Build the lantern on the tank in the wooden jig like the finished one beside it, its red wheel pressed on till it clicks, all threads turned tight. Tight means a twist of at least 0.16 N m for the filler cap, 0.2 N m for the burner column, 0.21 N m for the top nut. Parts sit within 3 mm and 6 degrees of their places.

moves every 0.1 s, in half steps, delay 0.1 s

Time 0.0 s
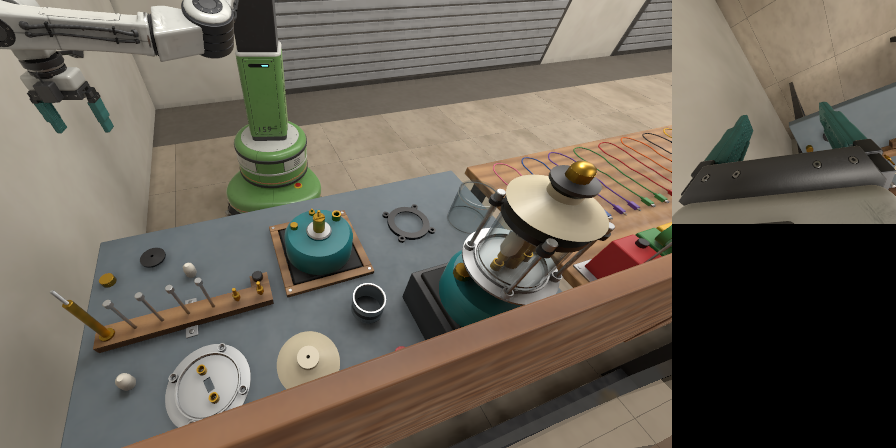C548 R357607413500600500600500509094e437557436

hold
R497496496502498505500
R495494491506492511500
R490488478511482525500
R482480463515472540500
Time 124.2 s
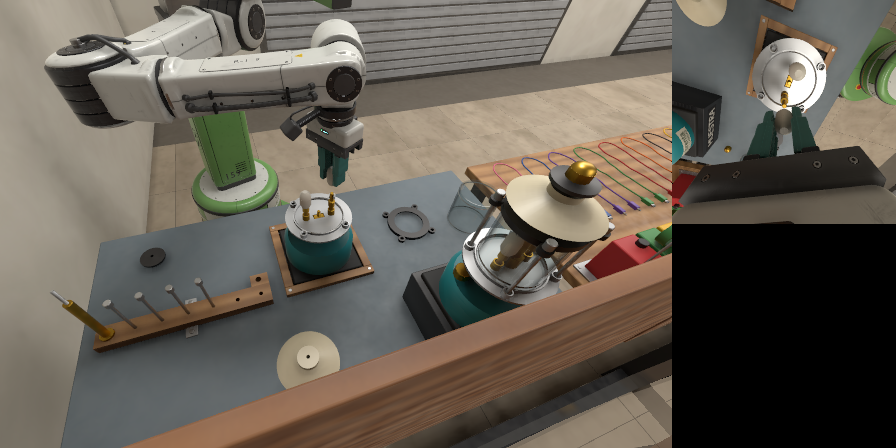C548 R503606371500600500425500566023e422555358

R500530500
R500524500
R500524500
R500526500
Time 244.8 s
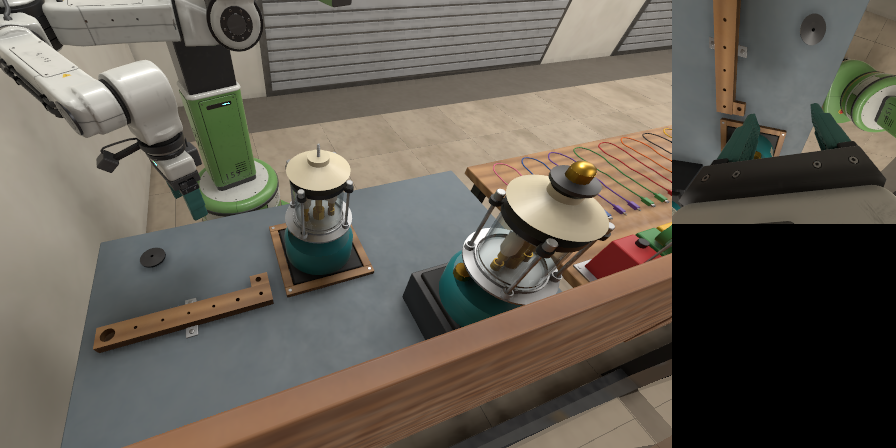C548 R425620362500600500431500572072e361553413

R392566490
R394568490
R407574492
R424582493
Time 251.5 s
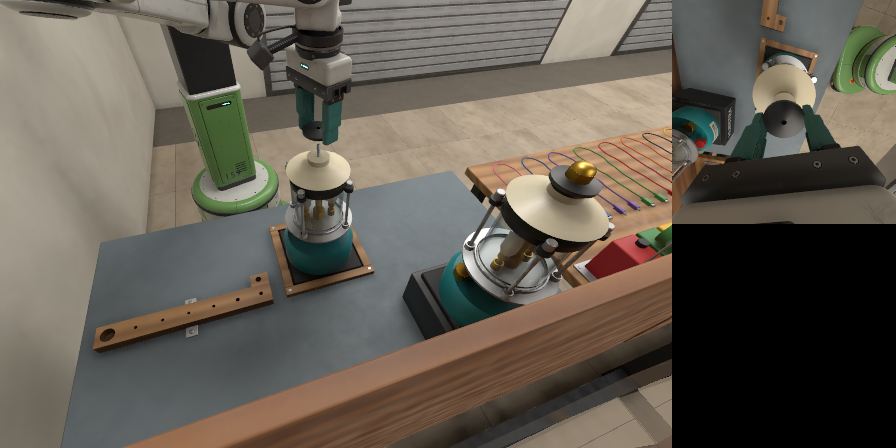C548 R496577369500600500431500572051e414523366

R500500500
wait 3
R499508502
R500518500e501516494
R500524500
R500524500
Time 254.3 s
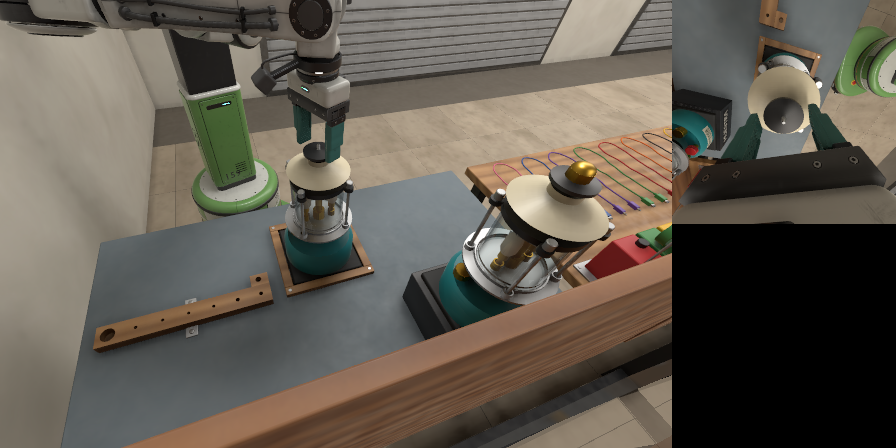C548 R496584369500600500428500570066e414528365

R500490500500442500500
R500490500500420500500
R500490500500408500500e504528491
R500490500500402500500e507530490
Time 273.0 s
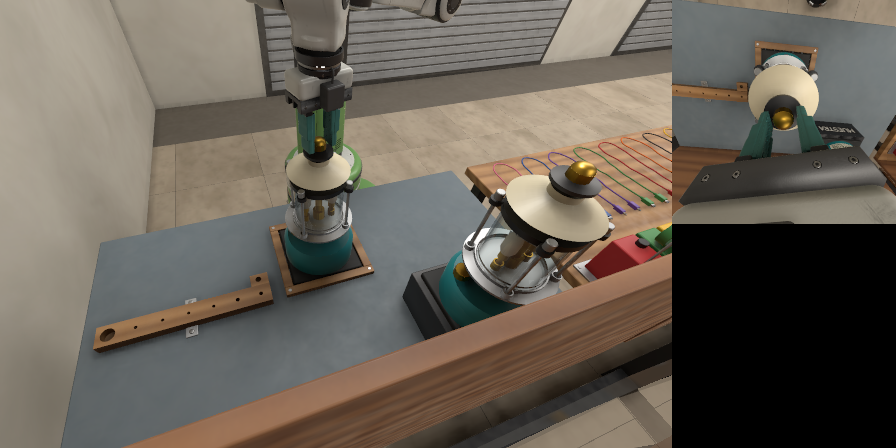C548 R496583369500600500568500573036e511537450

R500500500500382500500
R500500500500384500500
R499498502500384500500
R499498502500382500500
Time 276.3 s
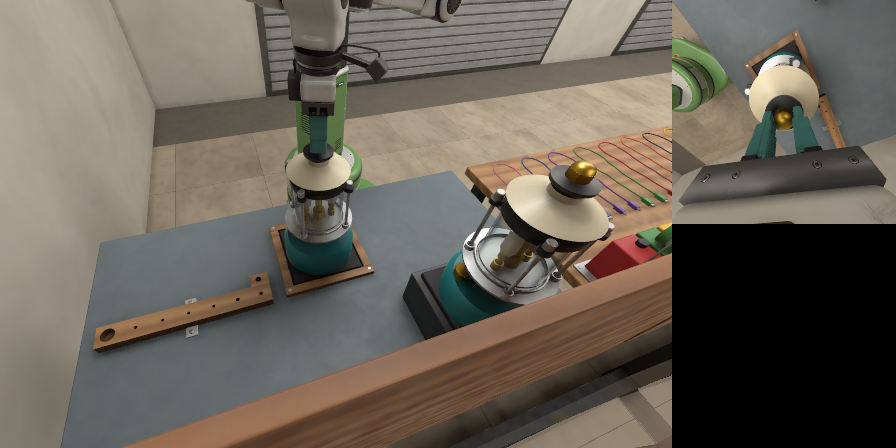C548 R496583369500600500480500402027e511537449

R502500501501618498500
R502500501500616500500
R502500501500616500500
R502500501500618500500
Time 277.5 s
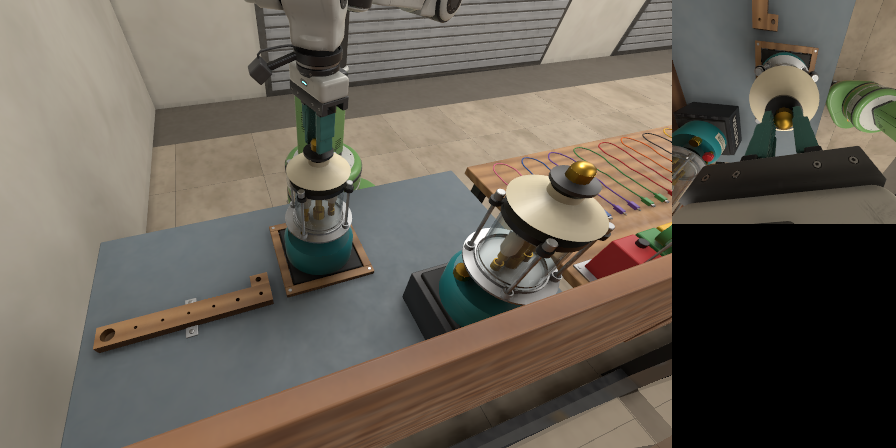C548 R496583369500600500461500592027e511538450

R502500501500618500500
R502500501500618500500
R503500499500616500500
R503500499500616500500
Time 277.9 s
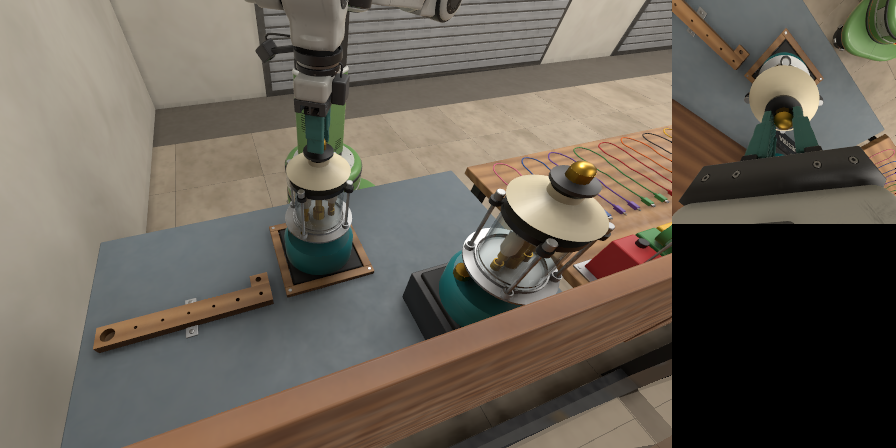C548 R496583369500600500543500590027e511538450

R503500499500618500500
R503500499500618500500
R503500499500618500500
R503500499500610500510
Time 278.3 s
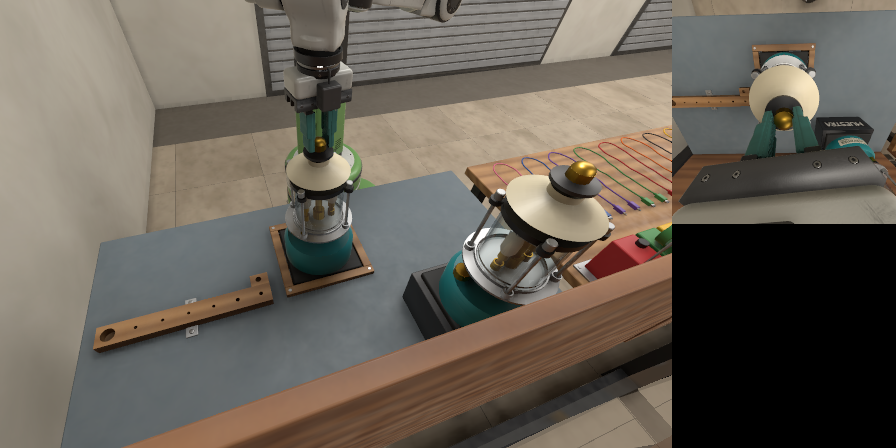C548 R496583369500600500596500528027e511537449

R503500499500570500509
hold
R503500499500504500500
hold
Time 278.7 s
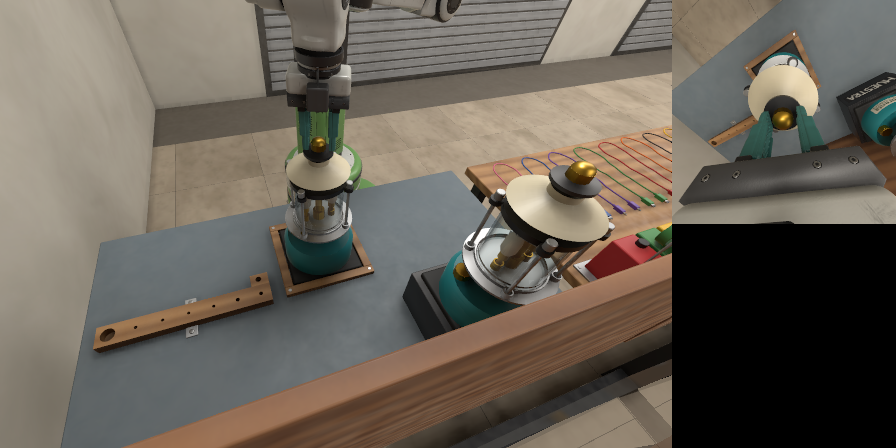C548 R497583369500600500600500497036e511537449

hold
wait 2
R499498502500454500500
R499498502500406500500
R500498500500384500500
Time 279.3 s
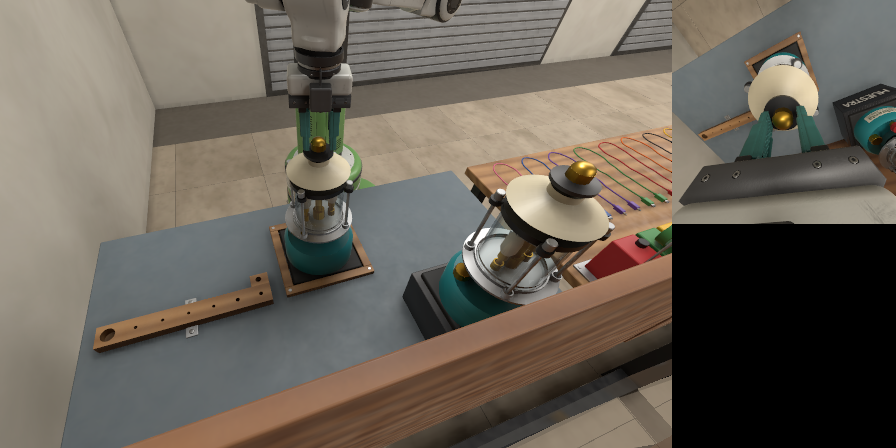C548 R497583369500600500596500529036e511537449

R500500500500384500500
R500500500500384500500
R499500502500382500500
R500500500500382500500
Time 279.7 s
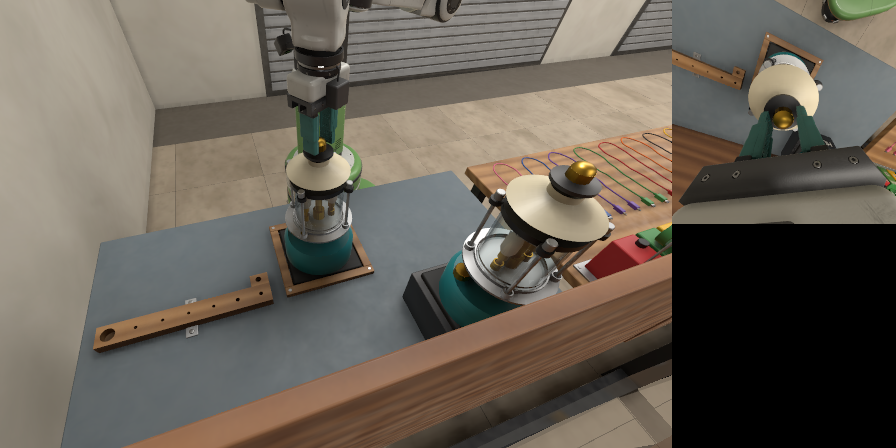C548 R497583369500600500552500585036e511538450

R500500500500382500500
R500500500500382500500
R499498502500384500500
R499498502500384500500
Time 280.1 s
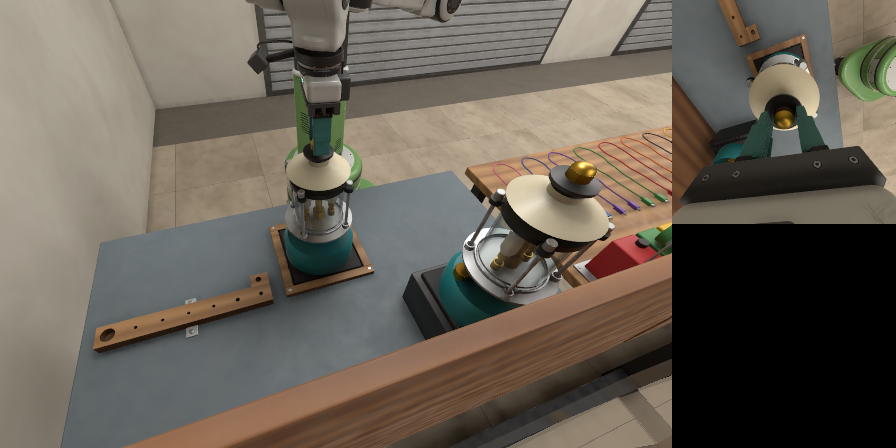C548 R497583369500600500460500592036e511538450

R500498500500382500500
R500500500500382500500
R500500500500384500500
R500500500501384498500
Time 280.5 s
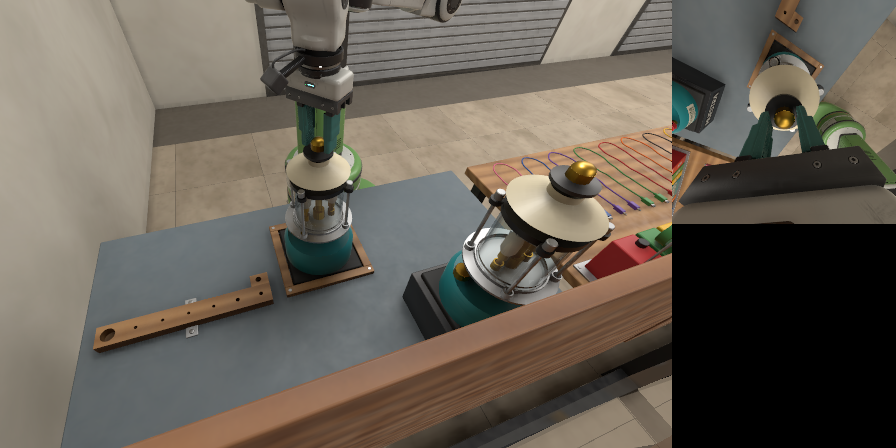C548 R496583369500600500409500541036e511538450

R500500500501382498500
R500500500498382499500
R500498500498382499500
R500498500500382500500
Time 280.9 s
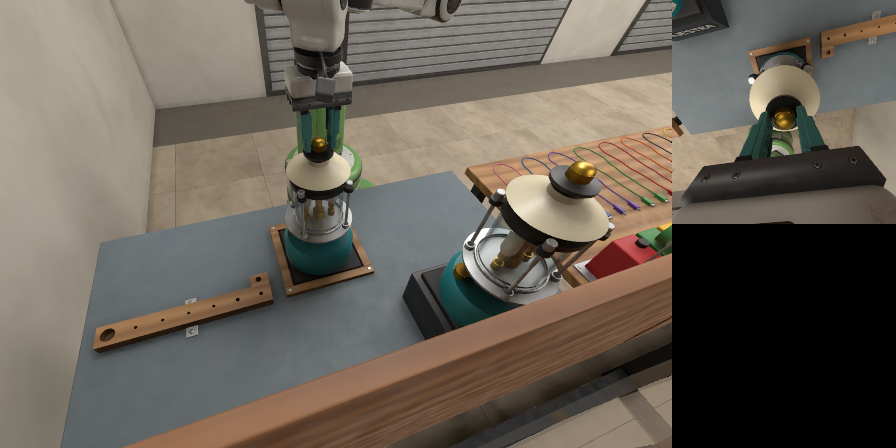C548 R496583369501600500414500449036e511538449

R500500500500382500500
R500500500500384500500
R500498500500384500500
R500498500500382500500
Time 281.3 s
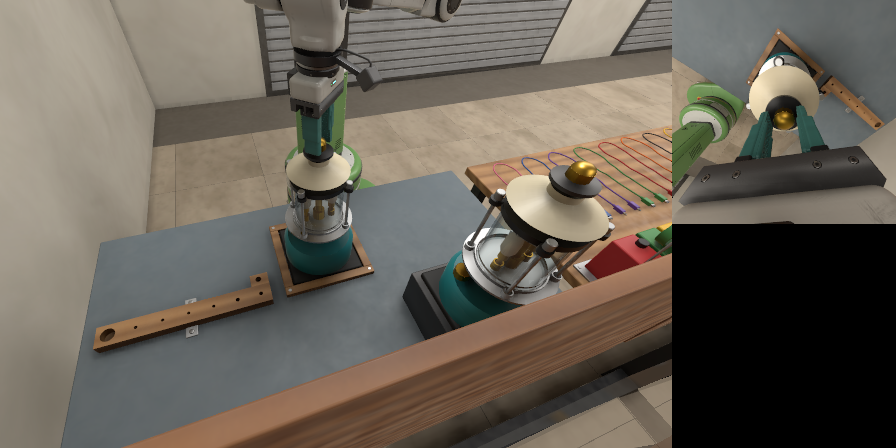C548 R496583369500600500480500402036e511538449

R500498500500382500500
R500500500500384500500
R500500500500392500464
R500500500500430500500
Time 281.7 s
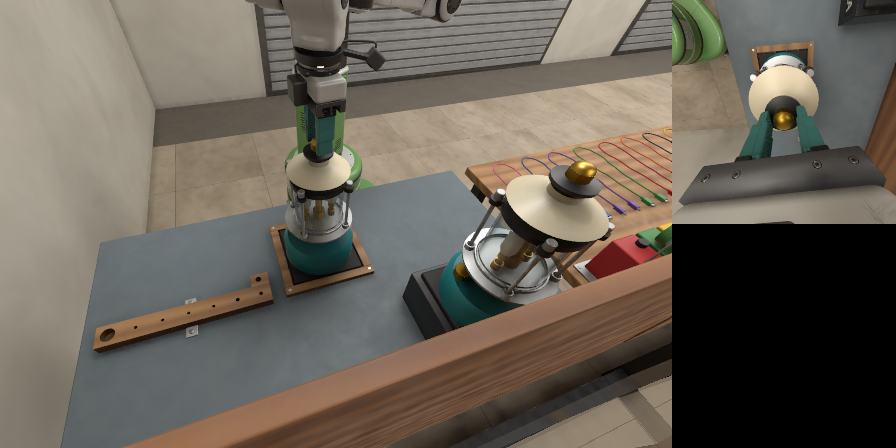C548 R496583369500600500559500419036e511538449

R500500500500472500500
hold
hold
hold
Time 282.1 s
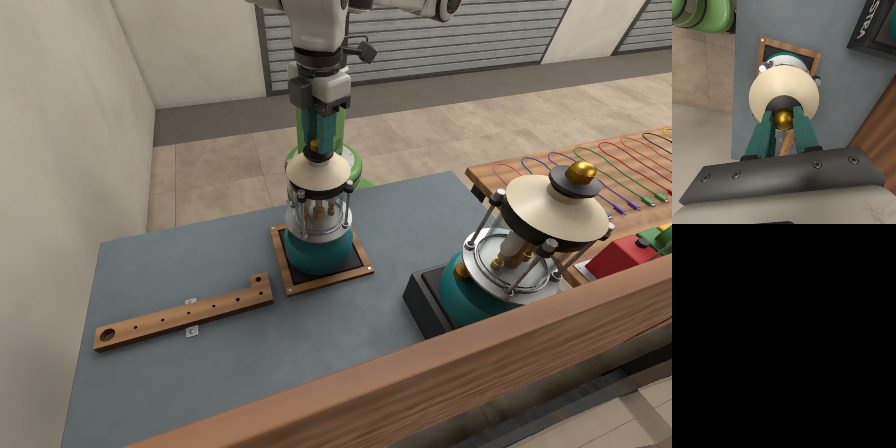C548 R496583369500600500568500427027e511538449

hold
hold
R500500500500546500500
R500500500500594500500
R500500500500616500500
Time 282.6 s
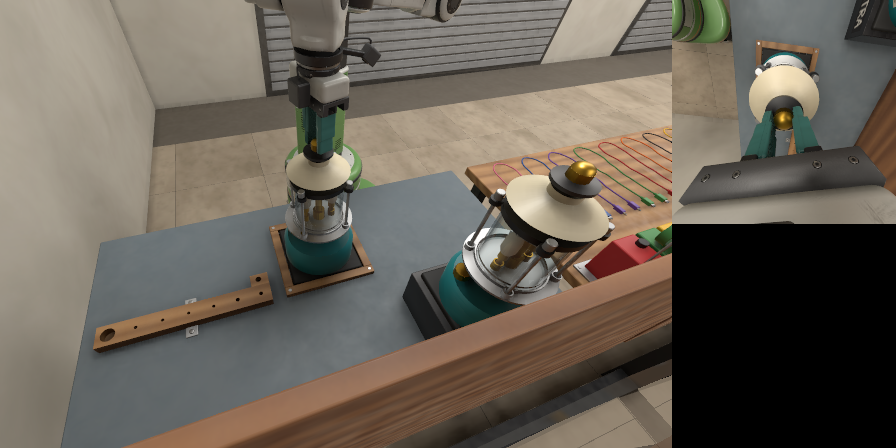C548 R496583369500600500542500409027e511538449

R502500501500616500500
R502500501500616500500
R502500501500618500500
R502500501500618500500
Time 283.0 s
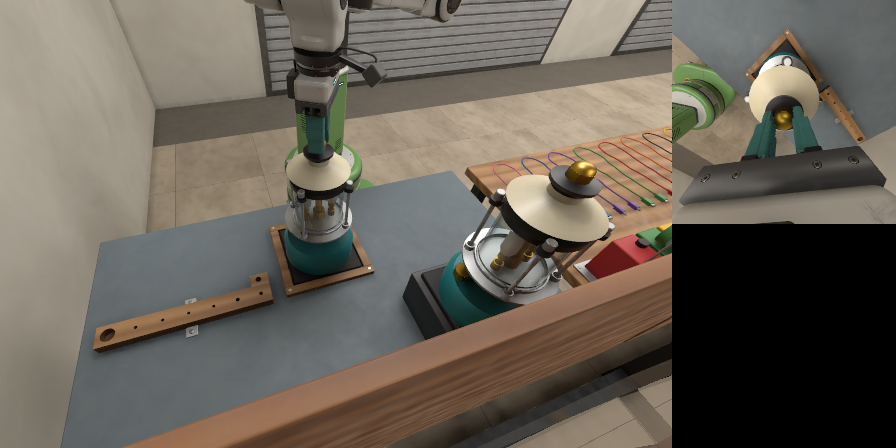C548 R496583369500600500470500405027e511538449

R502500501500618500500
R502500501500616500500
R502500501500616500500
R502500501500618500500
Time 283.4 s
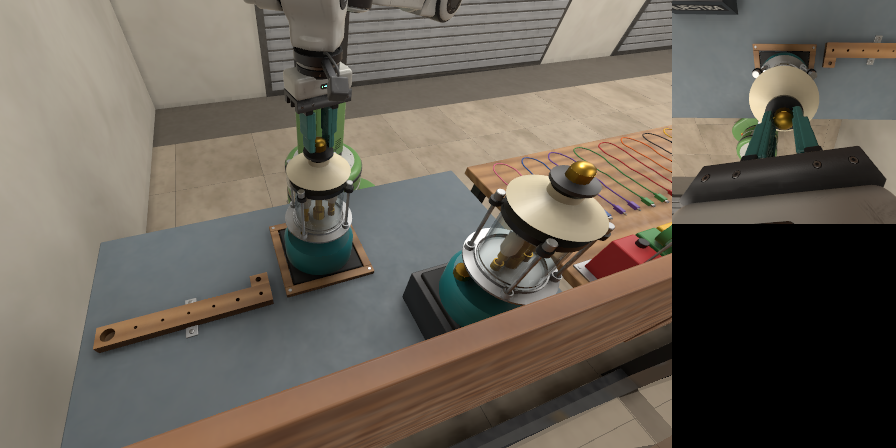C548 R496583369500600500409500459027e511538449

R502500501500618500500
R502500501500618500500
R502500501500616500500
R502500501500616500500
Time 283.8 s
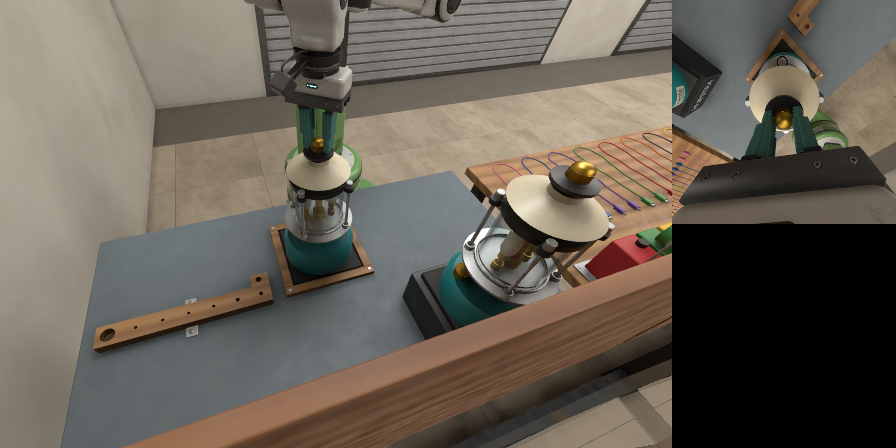C548 R496583369500600500414500551027e511538450

R502500501500618500500
R502500501500618500500
R502500501500618500500
R502500501500616500500
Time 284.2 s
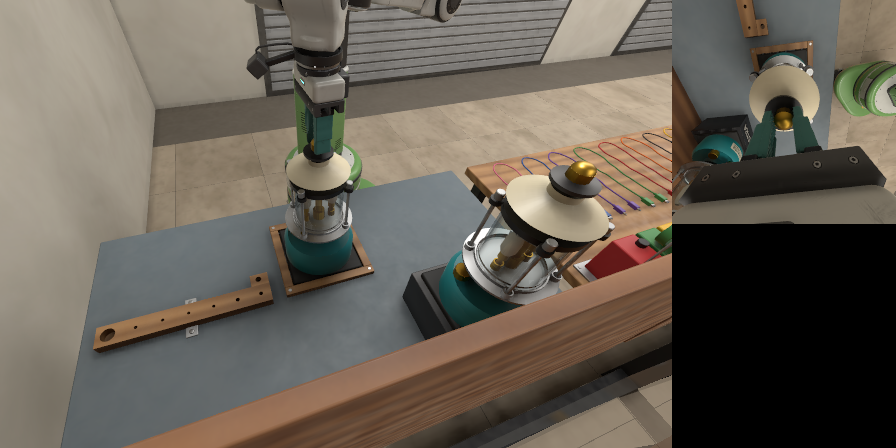C548 R496583369500600500481500598027e510537450

R502500501500616500500
R503500499500618500500
R503500499500618500500
R503500499500618500500
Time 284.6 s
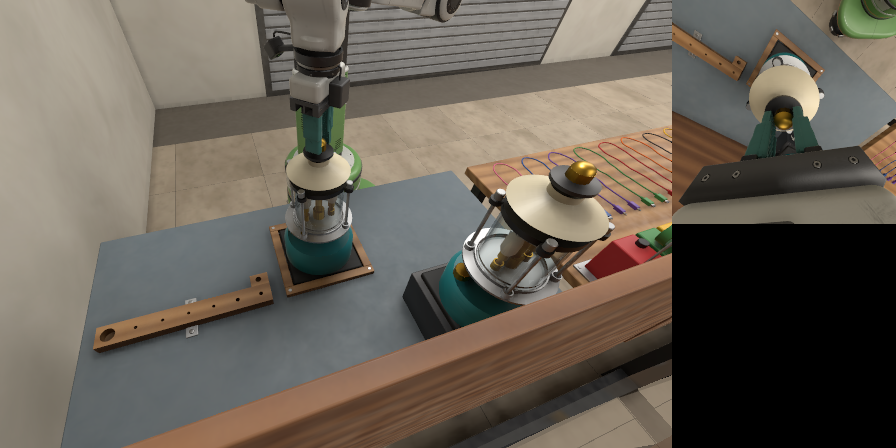C548 R496583369499600500561500579027e511537450

R503500499500616500500
R503500499500616500500
R503500499500610500510
R503500499500570500509
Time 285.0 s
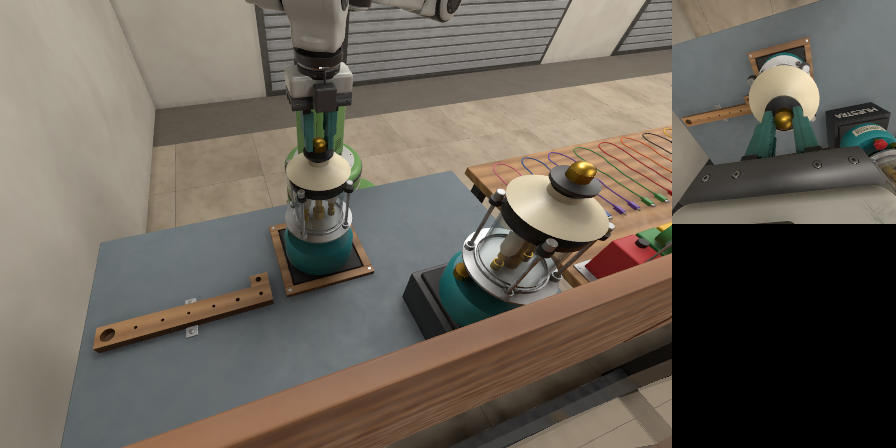C548 R496583369500600500600500509027e511537449

R503500499500528500500
hold
hold
hold
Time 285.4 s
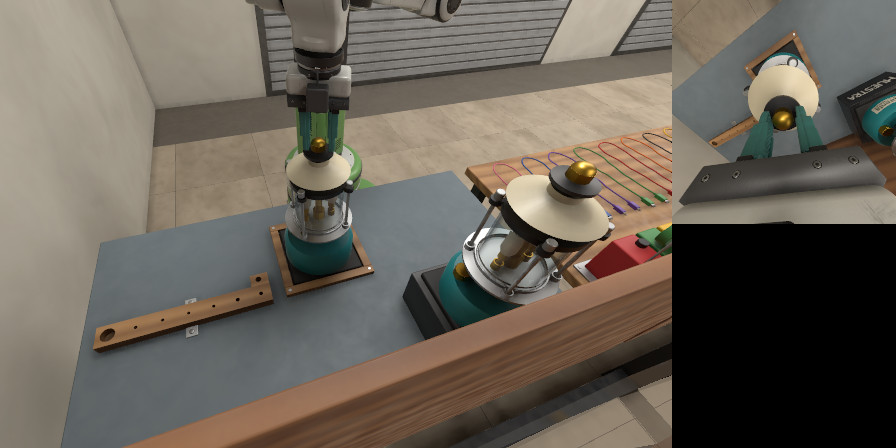C548 R497584369500600500600500497036e511537449

hold
hold
R499498502500452500500
R499498502500406500500
R500498500498384499500
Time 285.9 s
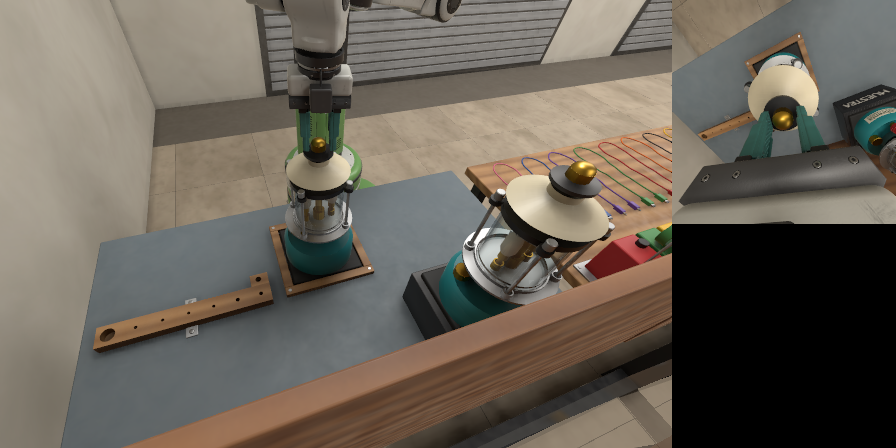C548 R497583369500600500598500519036e511537449

R500500500498384499500
R500500500500384500500
R500500500500382500500
R500500500500382500500
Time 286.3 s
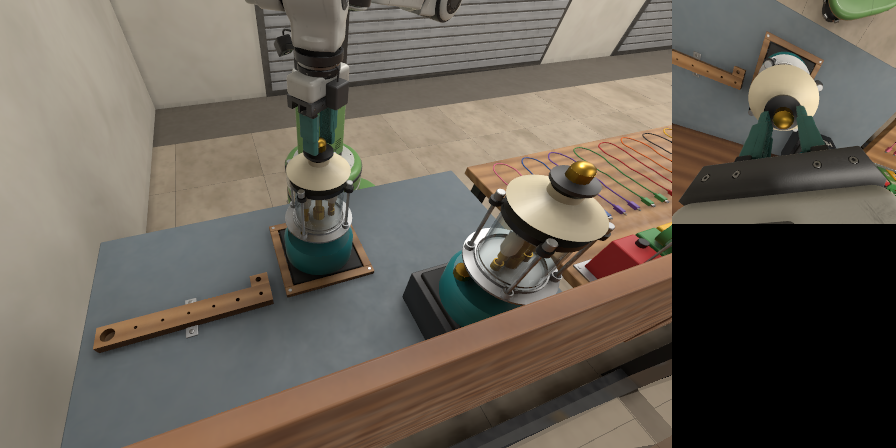C548 R497583369500600500552500586036e511537450

R499500502500382500500
R499498502500384500500
R499500502500384500500
R500500500500382500500
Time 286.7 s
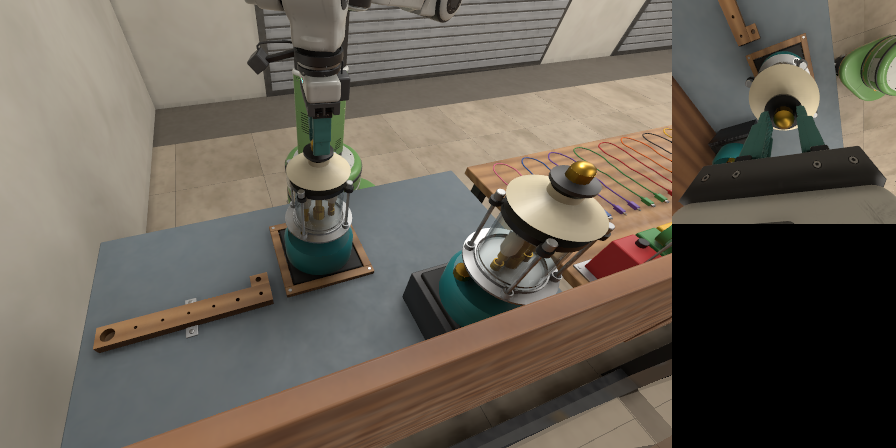C548 R497583369500600500470500595036e511537450

R500500500500382500500
R500498500500382500500
R500500500500384500500
R500500500500384500500
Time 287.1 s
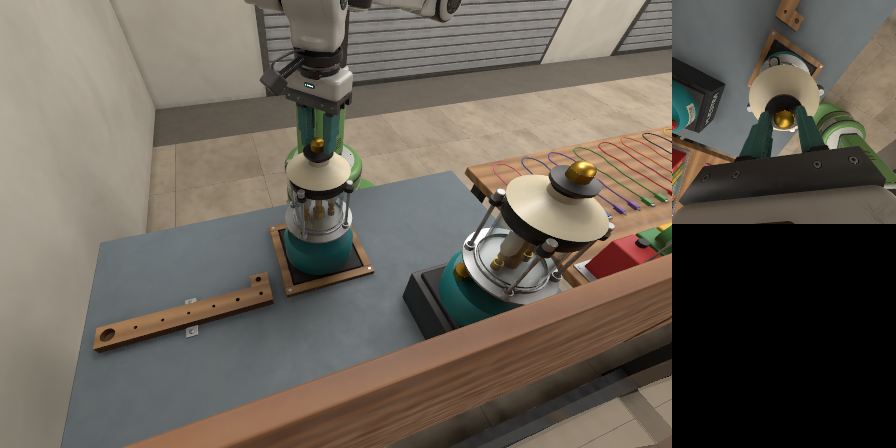C548 R496583369500600500409500541036e511537449

R500500500498382499500
R500498500498382499500
R500498500500382500500
R500500500500382500500
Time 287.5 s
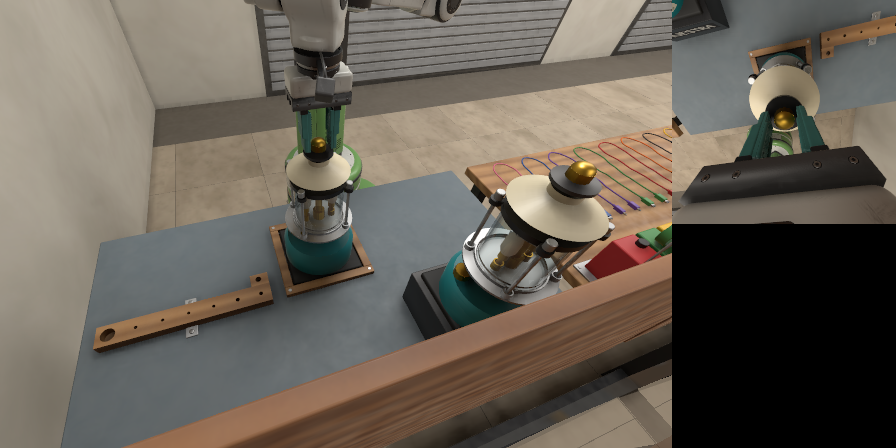C548 R496583369500600500414500449036e511538449

R500500500500384500500
R499500502500384500500
R500498500500382500500
R500500500500382500500
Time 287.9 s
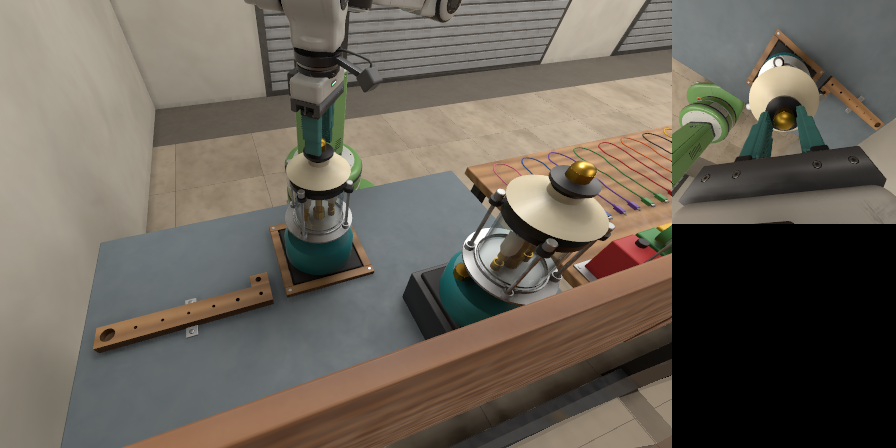C548 R496583369500600500471500404036e511538449

R500500500500382500500
R500500500500384500500
R500498500500392500464
R502500501500430500500
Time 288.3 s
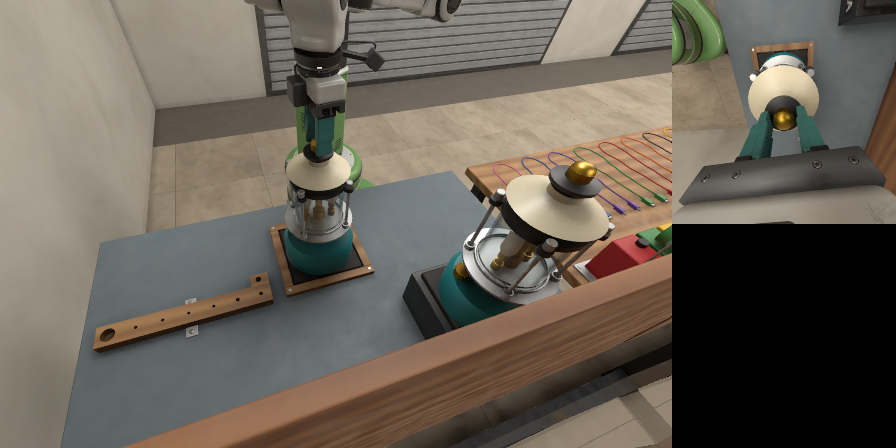C548 R496583369500600500559500419036e511538449

R502500501500472500500
hold
hold
hold
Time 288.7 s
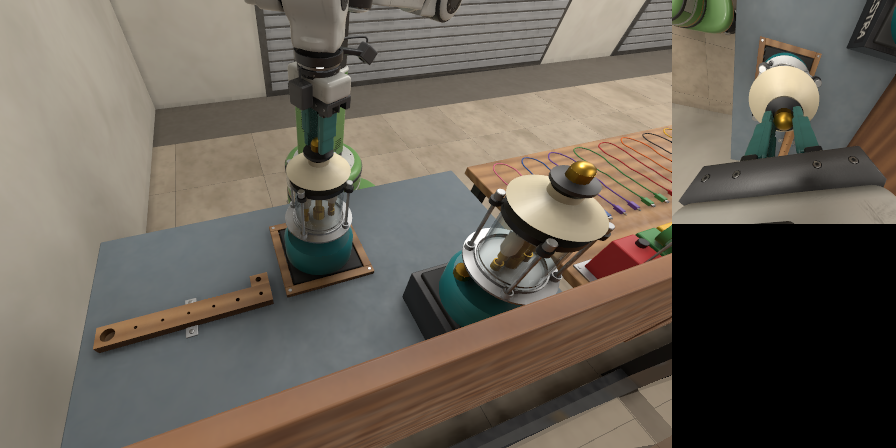C548 R496584369500600500569500427027e511538449

R500498500500500500500
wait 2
R500498500500548500500
R500498500500594500500
R500498500500616500500
R500498500500616500500
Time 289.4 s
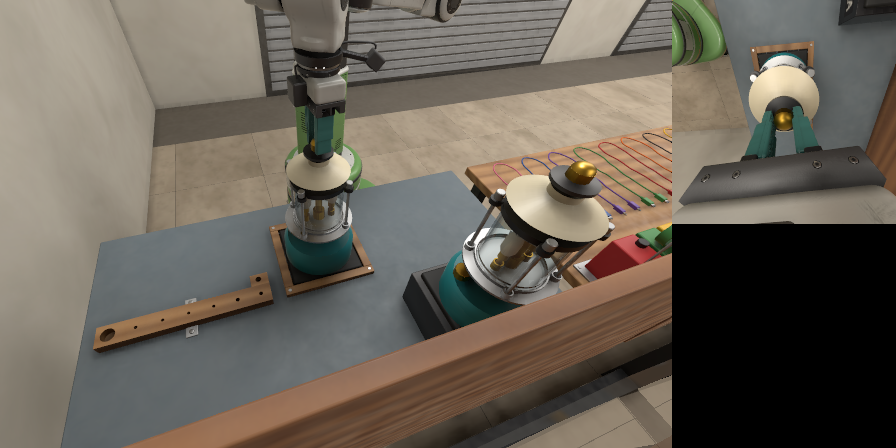C548 R496584369500600500532500405027e511538449

R500498500500618500500
R500498500500618500500
R500498500500618500500
R499498502500616500500
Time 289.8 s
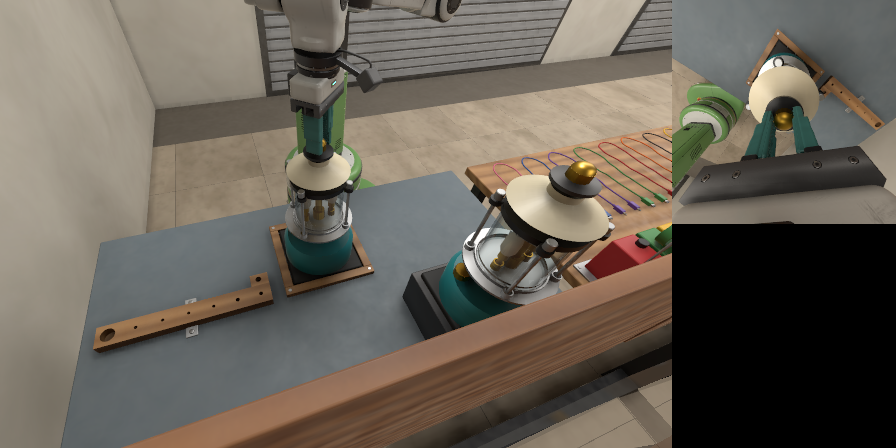C548 R496584369500600500442500419027e511538449

R501498503500616500500
R501498503500618500500
R501498503500618500500
R501498503500618500500
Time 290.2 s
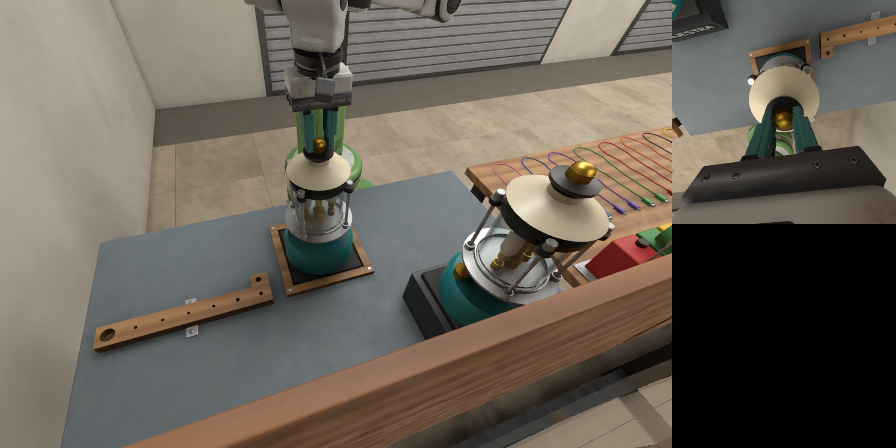C548 R496584369500600500401500490027e511537450

R501498503500618500500e497504501
R501498503501618498500
R504498502501618498500
R504498502501616498500
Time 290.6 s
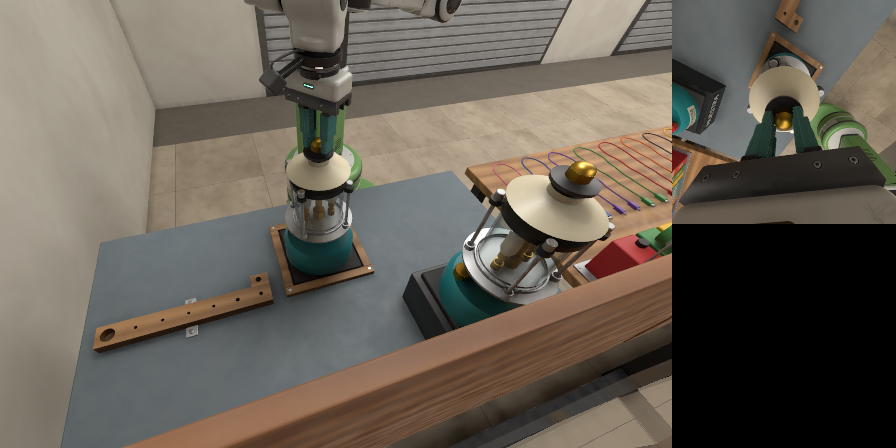C548 R496584369500600499420500560027e510538450

R504498502501616498500
R504498502501618498500
R504498502500618500500
R504498502500616500500
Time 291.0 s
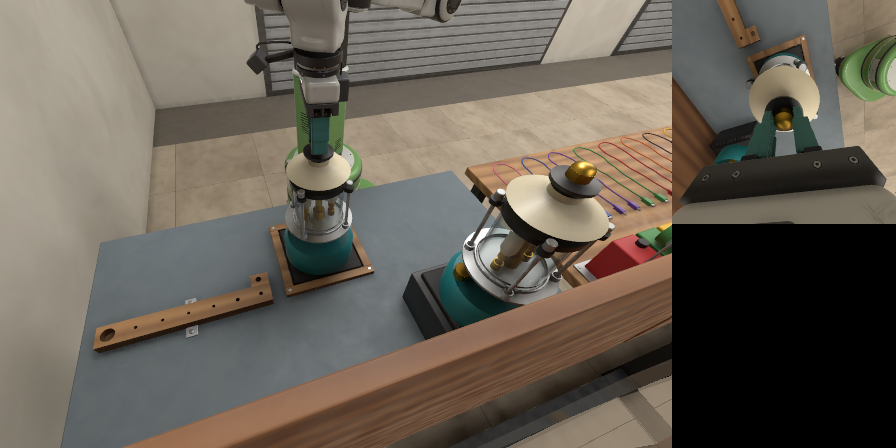C548 R496584369499600500502500600027e510538450

R504498500500616500500
R504498500498618499500
R503498499498618499500
R503498499498616499500
